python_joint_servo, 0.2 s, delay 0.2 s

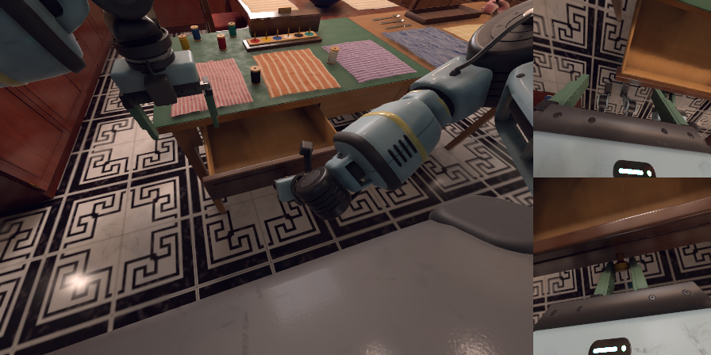R joints 138 33 -131 136 -149 75 -59, 471 -159 690, 63 0 -78, 0 -100 0, 25. L joints 139 18 -88 86 102 -96 69, 548 54 883, 0 0 -100, 0 -100 0, 110. Torso joints 244. Base. Camera 230 -21 1129, 52 -16 -84, -30 -96 0
right.servo_j([2.411, 0.579, -2.293, 2.381, -2.599, 1.317, -1.032])
right.gripper.move(0.025)
left.servo_j([2.434, 0.317, -1.544, 1.502, 1.775, -1.679, 1.200])
left.gripper.move(0.110)
torso.move(0.244)
base.move(0.000, 0.000, 0.000)

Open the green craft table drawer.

right.servo_j([2.403, 0.605, -2.262, 2.414, -2.529, 1.303, -1.070])
right.gripper.move(0.001)
left.servo_j([2.434, 0.318, -1.544, 1.505, 1.776, -1.679, 1.203])
